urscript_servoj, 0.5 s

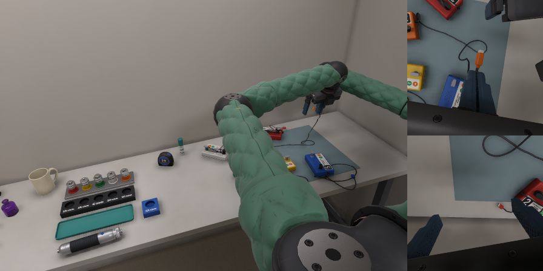R joints 64 39 -56 70 60 -85 8, 1008 -394 159, 23 2 -97, -26 96 -4, 102. L joints 87 -4 -90 70 67 -80 -108, 868 -320 234, 35 -6 -94, -8 -100 3, 1. Torso joints 737. Camera -66 406 845, 82 -18 -54, -26 -96 -8
servoj([1.1240, 0.6762, -0.9701, 1.2207, 1.0533, -1.4905, 0.1315]) # right
rq_move(17) # right
servoj([1.5128, -0.0729, -1.5794, 1.2136, 1.1767, -1.3876, -1.8900]) # left
rq_move(253) # left
set_torso([0.737])

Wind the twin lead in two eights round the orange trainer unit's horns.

servoj([1.1274, 0.6772, -0.9691, 1.2228, 1.0545, -1.4950, 0.1322]) # right
servoj([1.6253, 0.0249, -1.5046, 1.3599, 1.2062, -1.4412, -1.8911]) # left
rq_move(254) # left
set_torso([0.734])
